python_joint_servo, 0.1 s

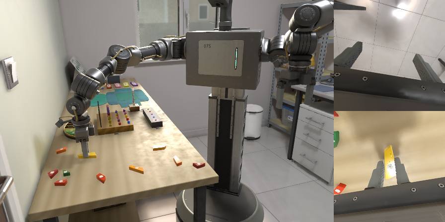R joints 91 22 -128 38 -65 29 -18, 668 -407 31, 0 -1 -100, -77 -63 0, 23. L joints 140 49 -129 136 -69 22 -149, 385 330 237, 0 0 -100, -66 75 0, 110. Torso joints 707. Base. Camera 1340 286 515, -85 -41 -33, -42 91 -3
right.servo_j([1.582, 0.389, -2.226, 0.659, -1.141, 0.500, -0.306])
right.gripper.move(0.023)
left.servo_j([2.438, 0.849, -2.256, 2.368, -1.197, 0.385, -2.595])
left.gripper.move(0.110)
torso.move(0.707)
base.move(0.000, 0.000, 0.000)

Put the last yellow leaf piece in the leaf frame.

right.servo_j([1.618, 0.486, -2.115, 0.752, -1.226, 0.405, -0.125])
right.gripper.move(0.000)
left.servo_j([2.439, 0.846, -2.254, 2.371, -1.196, 0.386, -2.590])
